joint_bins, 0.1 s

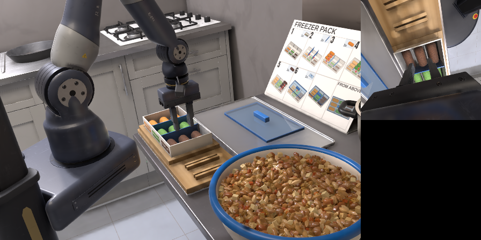R joints 23 33 119 0 27 -79, 338 -119 866, 0 0 -100, -83 55 0, 36. Torso joints 526. Base. Camera -454 -709 1347, 72 55 -43, 54 -83 -14

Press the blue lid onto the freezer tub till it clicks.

128 133 118 128 133 128 84 128 128 128 128
